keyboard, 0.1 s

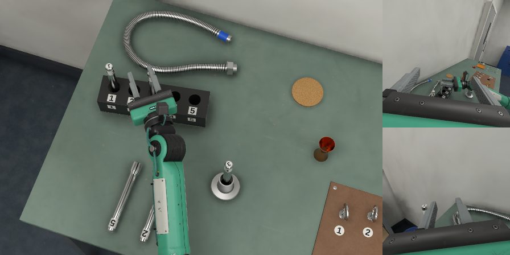R -138 1443 684, -33 1 95, 95 -1 33, 40. L -440 1190 603, 95 7 31, 31 3 -95, 110. Camera 1675, -1 94 35, 100 1 0

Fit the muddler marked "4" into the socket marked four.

R> d6 f2
